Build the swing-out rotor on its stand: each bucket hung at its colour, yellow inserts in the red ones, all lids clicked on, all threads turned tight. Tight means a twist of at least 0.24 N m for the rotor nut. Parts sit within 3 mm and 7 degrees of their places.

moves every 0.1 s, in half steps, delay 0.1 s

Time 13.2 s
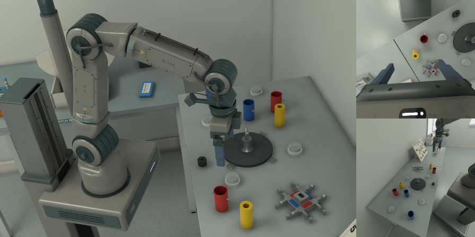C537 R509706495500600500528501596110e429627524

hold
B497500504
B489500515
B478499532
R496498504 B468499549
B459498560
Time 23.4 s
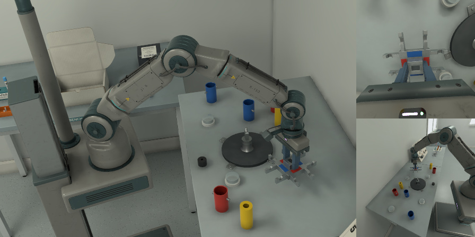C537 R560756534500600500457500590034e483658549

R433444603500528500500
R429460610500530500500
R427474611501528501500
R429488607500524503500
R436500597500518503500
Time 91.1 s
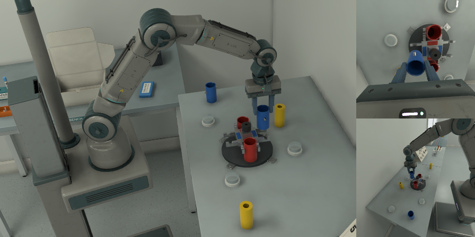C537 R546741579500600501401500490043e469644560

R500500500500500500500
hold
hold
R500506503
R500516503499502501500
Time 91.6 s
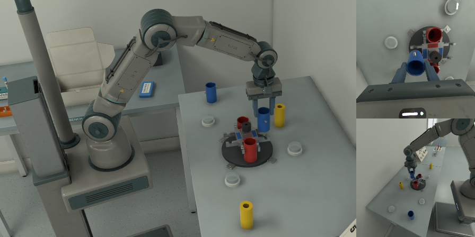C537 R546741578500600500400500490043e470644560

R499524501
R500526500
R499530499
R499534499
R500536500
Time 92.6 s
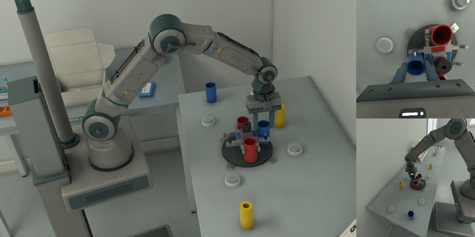C537 R546757578499600499400499491043e476649561

R499514499
R500510500
R500506500
hold
hold
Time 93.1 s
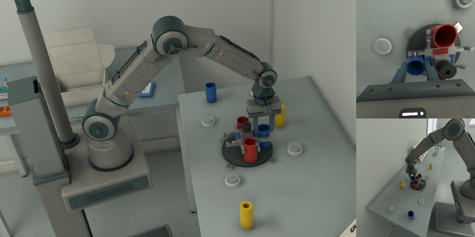C537 R546760578499600500400499491043e477650561

R500500500
hold
hold
hold
R500500500500500500510
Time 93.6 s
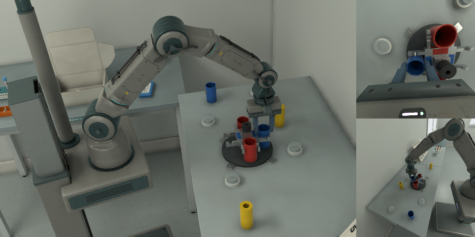C537 R546760578499600500400499491043e477651561

R500500500500500500509
hold
hold
hold
hold
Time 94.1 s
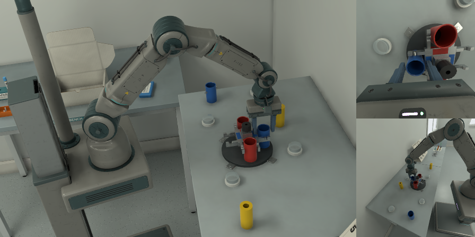C537 R546760578499600500400499491052e477651561

R500486500
R500466500
R499440501
R496426507499504501500
R484434530499510501500
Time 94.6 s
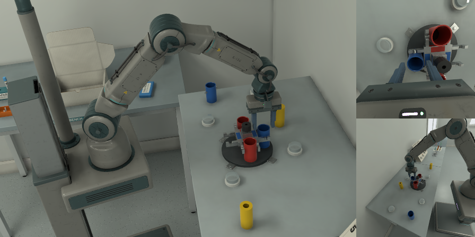C537 R546753578499600500400499491052e475648561

R470454558500518500500
R454476587500526500500
R444492606500536500505
R441502617500544500500
R440510619500548500505
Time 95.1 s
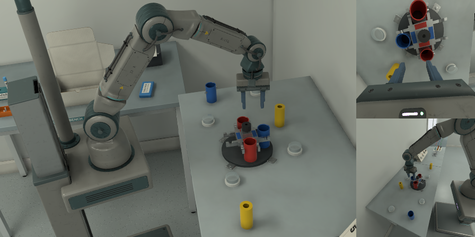C537 R537743595500600499401500511056e466642569

R439514617501550501500
R439516614501552501500
R440518616500552500500
R440522616500552500500
R440524616500548500500
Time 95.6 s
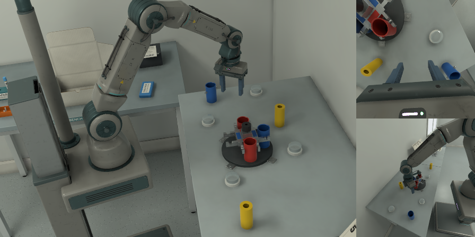C537 R521746626500600500415500553061e460641584

R443524613501544499500
R446524607501538499500
R449522596500530500500
R461516572500520500500
R476510547501510501500
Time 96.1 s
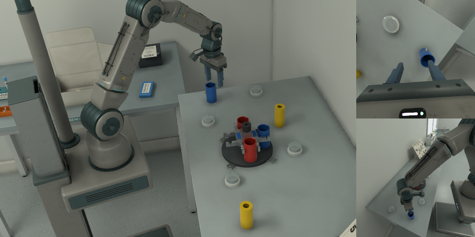C537 R507753654500600500440501580061e457645601

R491506520
R497502506
hold
hold
R501518496500498500500
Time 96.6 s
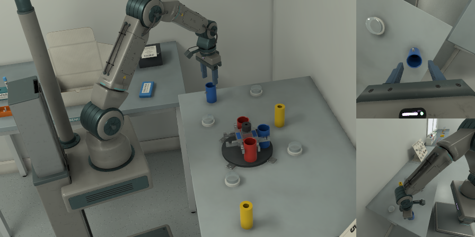C537 R503754660500600500444500583061e456647604

R500536494500494500500
R500542494
R499534499
R500520500
R500510500
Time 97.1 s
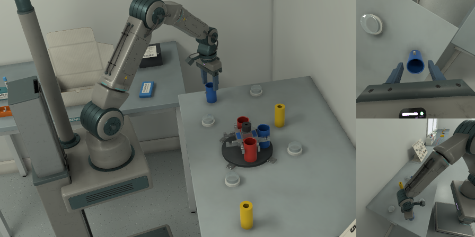C537 R503761659500600500442500581061e459649606

R500504500
hold
R500500500499500499460
R500500500500500500460
R500500500500500500460
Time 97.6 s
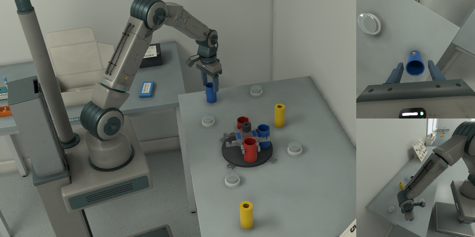C537 R503763660500600500442500581056e459650607

R501500499500500500490
R501500499500500500490
R501500499500500500490
hold
hold
hold
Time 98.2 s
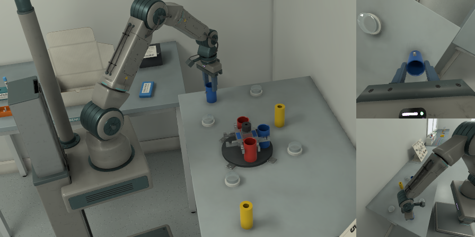C537 R503763660500600500442500581043e459650607

hold
R499486499500498500500
R500468494500496500500
R503442477500488500500
R507426453500480500500
R510426422500472500500
R515438398500464500500
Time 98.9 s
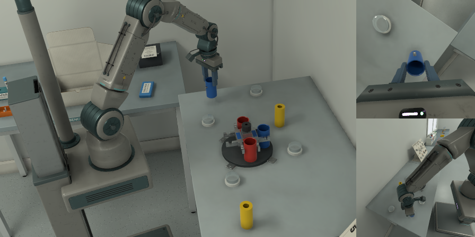C537 R504753655500600500435500576043e456644600

R516454386500458500500
R516464380500454500500
R518474378500452500500
R518480376500450500500
R518488376499450499500
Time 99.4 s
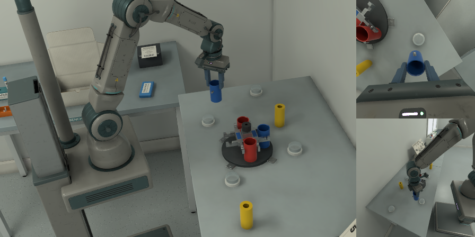C537 R508741626500600501412500547043e450634581

R518492376499450499500
R518498376500454500500
R518502376500458500500
R516506383499464499500
R515508395499472499500
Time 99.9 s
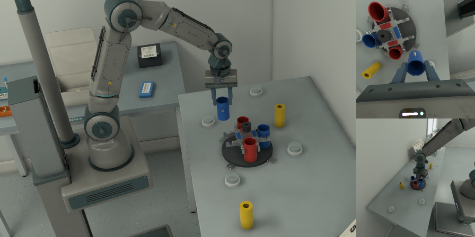C537 R513739593500600501400500506043e445631568

R512508424499482501500
R506506452499490501500
R503502477
hold
hold
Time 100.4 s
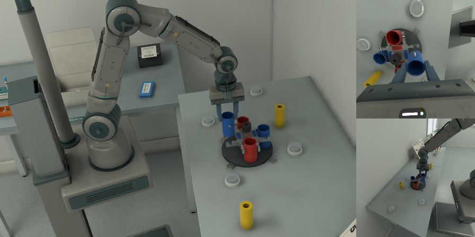C537 R515741575500600500400500491043e446631562

hold
R500508500
R499516499497500500500
R499524499
R500526500
R500530500
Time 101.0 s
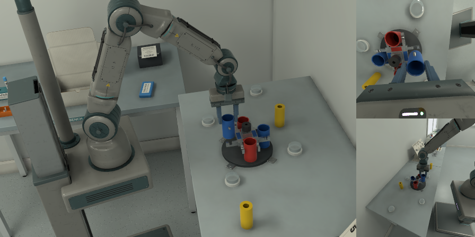C537 R515743575500600499400500491043e448631563

R500534500
R500536500
R500536500
R500534500
R500530500
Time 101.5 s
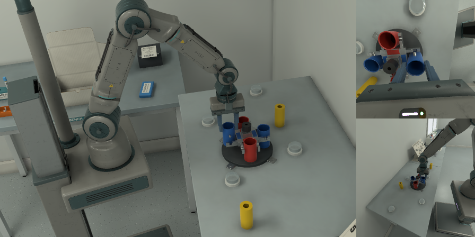C537 R515753575500600499400500491043e453634563

R500524500
R500520500
R500516500
R500512500
hold
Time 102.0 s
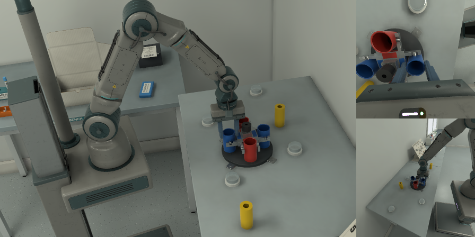C537 R515760575500600499400500491043e458636563

hold
R500500500
hold
hold
hold
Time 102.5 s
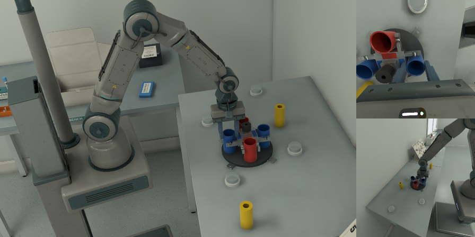C537 R515760575500600499400500491043e458636563

R500500500500500500510
R500500500500500500509
hold
hold
hold
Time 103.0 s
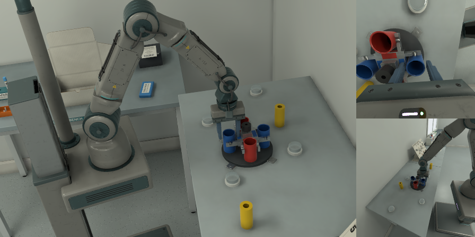C537 R515760575500600499400500491052e458636563

hold
R500486500
R499470501
R499444501
R503428503500504500500
R523436514500510500500
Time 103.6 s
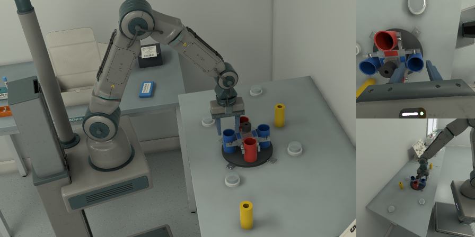C537 R515754575500600499400500491052e454634563

R547460530501518501500
R575484550501528501500
R593498563500540500503
R602508568500548500500
R603516570500552500500
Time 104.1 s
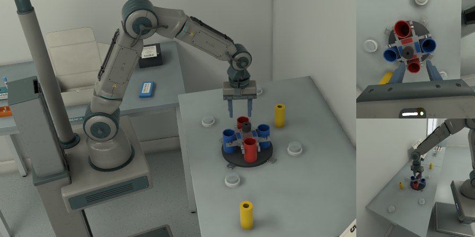C537 R527744583499600499400499507052e459637567

R603522570501552499500
R602524568501548499500
R596524565501542499500
R587524557500534497500
R565518543500522497500
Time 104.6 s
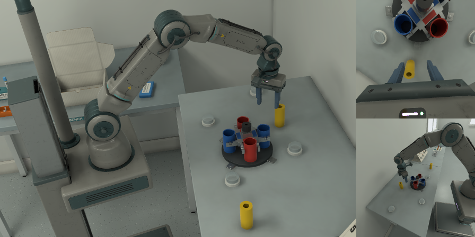C537 R556749603499600500415499553055e480655579

R539512526501512499500
R518504510
hold
hold
R500500500
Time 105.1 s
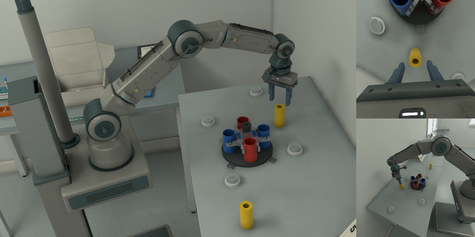C537 R566752609500600500422500562055e487665584

R500502500
R500516500
R500530500
R500536500
R499530499
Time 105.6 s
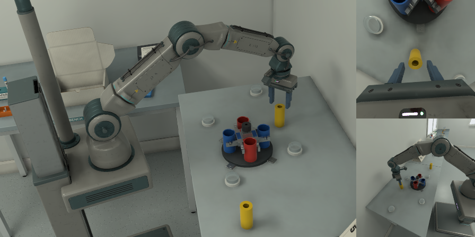C537 R566756609500600500422500562055e488666584

R499518499
R500510500
hold
hold
R500498500500500500460
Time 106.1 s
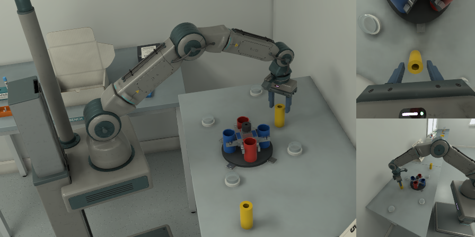C537 R566760609500600500422500562055e489668584

R500500500500500500460
R500500500500500500460
R500500500500500500490
R500500500500500500490
R500500500500500500490
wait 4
R499486499
R497468497500502500500
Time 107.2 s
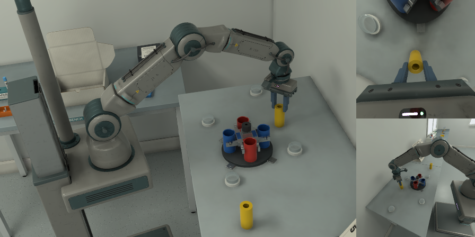C537 R566760609500600500422500562036e489668584

R487438493500508500500
R473414487500514500500
R449408477500520500500
R425416467500524500500
R407436457500528500500
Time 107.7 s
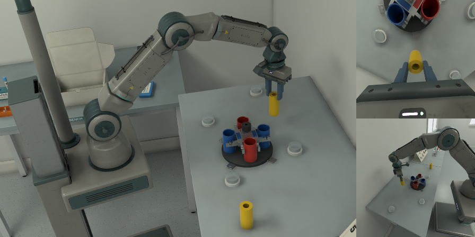C537 R558742606501600500429500571036e481657582

R397454453499528501500
R398474451499524501500
R408488456499518501500
R431498467500512503500
R458502480
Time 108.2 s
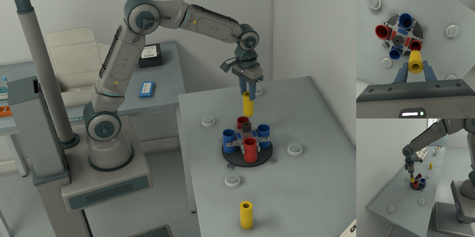C537 R533733594501600500445501584036e458637575

R482502490500502500500
R494500497
hold
hold
hold
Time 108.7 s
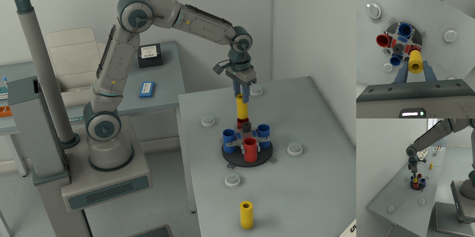C537 R529733592501600500447500585036e453635574

hold
R501508499
R500516497
R500522497
R499526499
R500534500
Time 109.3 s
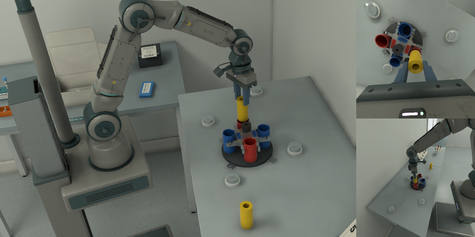C537 R530736592501600500447500585036e454635574

R500540500
R500544500
R500544500
R500544500
R500540500
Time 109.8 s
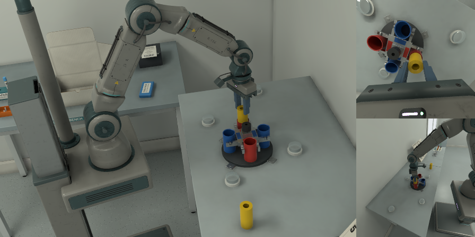C537 R529747592500600500447500585036e459638575

R500532500
R500526500
R500518500
R499514499
hold
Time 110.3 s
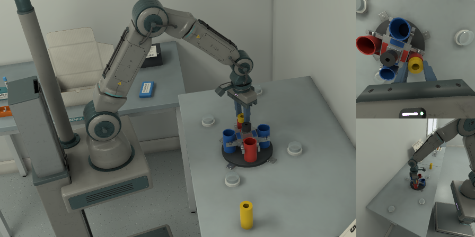C537 R530755592500600500447500585036e463641576

R500502500
hold
hold
R500500500
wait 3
R500500500500500500511
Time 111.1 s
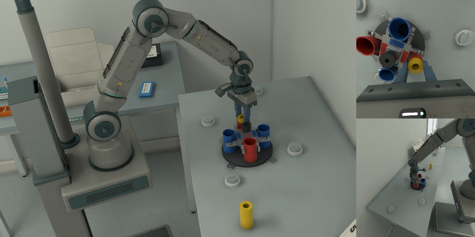C537 R530755592500600500447500585036e463641576

hold
hold
hold
hold
hold
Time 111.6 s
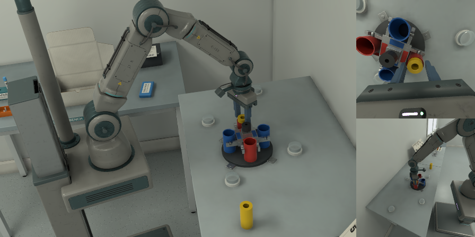C537 R529755592500600500447500585047e463641576

hold
hold
R500484500
R499466499
R499450487
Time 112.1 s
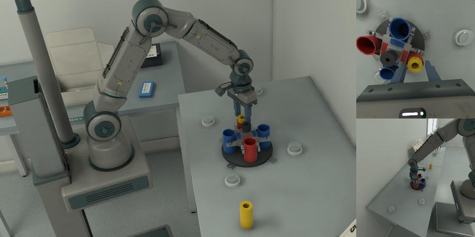C537 R530753592501600500447500585047e463641576

R497444469501502501500
R493454434501504501500
R491470400500504500503
R488488377500504500500
R489498370500504500506
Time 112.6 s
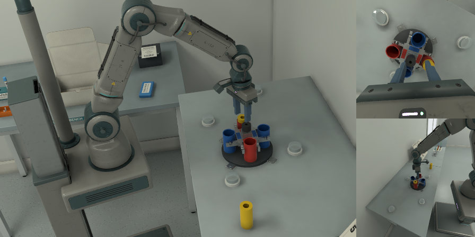C537 R528743576500600501449500586050e456636570

R488504366500506500500
R489508364497506500500
R488512366497506500500
R488516366500506500500
R488516366500506500500
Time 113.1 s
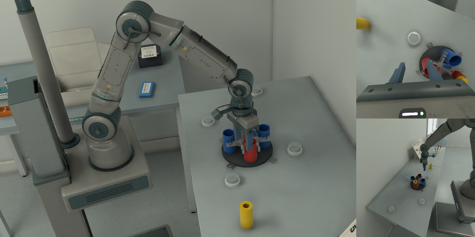C537 R525744541500600500453500588053e455635558

R488516366499506501503
R488518368499506501500
R488520371499506499500
R488522374499506499500
R489520384
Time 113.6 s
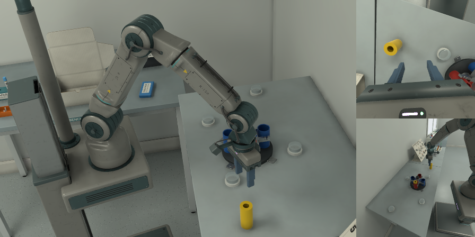C537 R522749506500600500458500591056e460639545

R492514415
R496508448
R497504477
hold
hold
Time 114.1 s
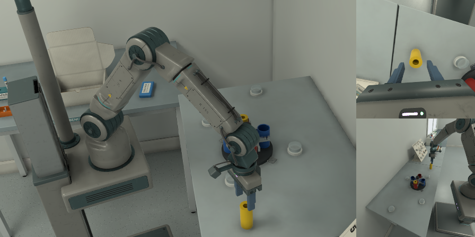C537 R521752490500600500459500591056e464645535

R501498501
R501502501
R501516501
R501530504
R503534503
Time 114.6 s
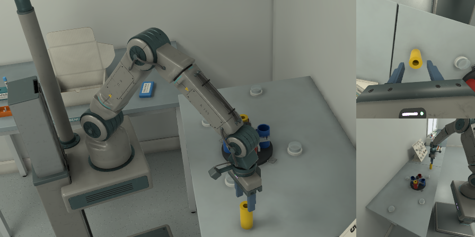C537 R521754490500600500459500591056e464645535

R501530501
R500520500500502500500
hold
R500502500
R500502500500500500460
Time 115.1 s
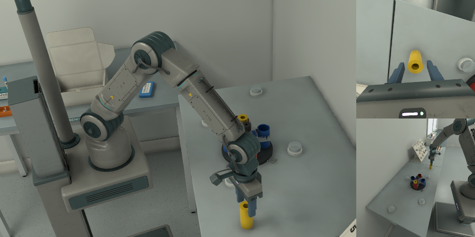C537 R521760490500600500459500591056e467647533

R500502500500500500460
R499500499500500500460
R499500499500500500490
R500500500500500500490
R500500500500500500490
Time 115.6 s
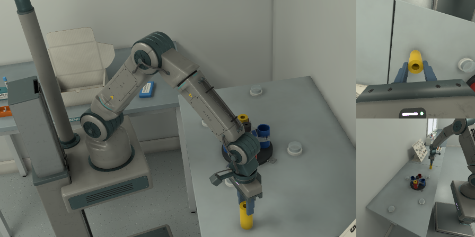C537 R521760490500600500459500591036e467647533

hold
hold
hold
hold
hold
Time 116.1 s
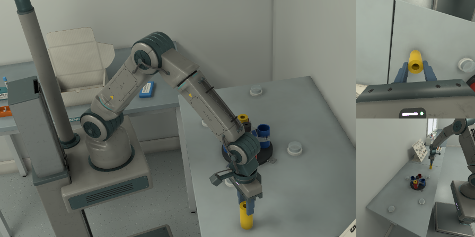C537 R521760490500600500460500591036e467647533

R499484501
R500466506
R504440524
R508424548
R512422578
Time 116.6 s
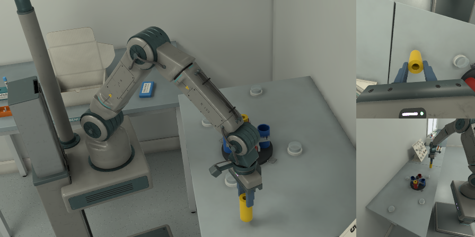C537 R522751493500600500460500591036e464645536

R517430599
R521444612
R521456617
R519468622500502500500
R521474623
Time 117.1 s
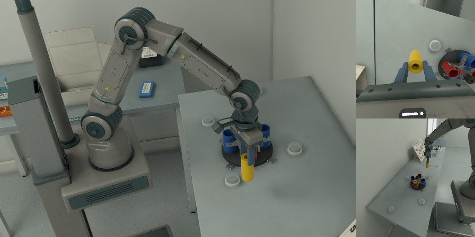C537 R526737518500600500460500591036e455636550

R522482625501502501500
R521486623
R519494616
R516500605
R512506578
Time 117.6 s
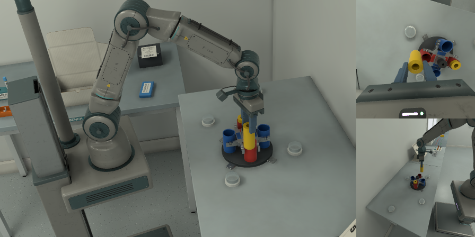C537 R531732552500600500461500592036e453634560

R508506548
R504504521
hold
hold
hold
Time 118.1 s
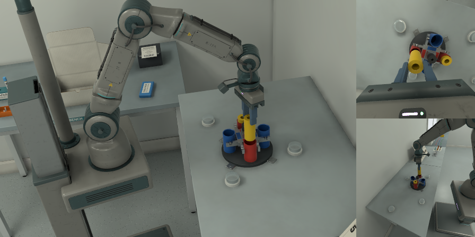C537 R533733561500600500461500592036e455635564

hold
hold
hold
hold
hold
